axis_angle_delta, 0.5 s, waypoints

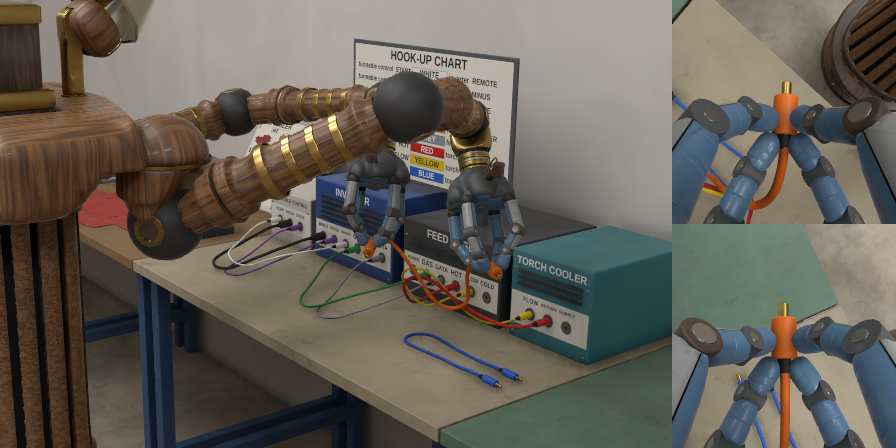R 625 -460 265, -22 -48 -85, -40 84 -37, 18, tips 0 -23 179, 23 -1 179, 4 15 175, -14 -3 175. L 552 -208 264, -32 -28 -90, -95 10 31, 15, tips 0 21 179, 20 0 179, 4 -14 175, -14 3 175. Base. Camera -654 -1709 821, 58 77 -26, 80 -60 1

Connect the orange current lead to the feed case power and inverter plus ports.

right position: -0.1 2.1 0.7; rotation: -0.07 0.01 1.00 16.3; gripper: 0.3; thumb: 0.0 0.2 -0.1; index: -0.3 -0.2 -0.2; middle: -0.5 -1.0 -0.6; ring: 1.0 0.5 -0.6
left position: 0.8 3.5 0.8; rotation: 0.13 -0.11 0.99 20.5; gripper: 0.0; thumb: 0.0 -0.3 -0.2; index: -0.1 -0.1 -0.1; middle: -0.5 1.0 -0.6; ring: 1.1 -0.4 -0.7
base: 0.0 0.0 0.0
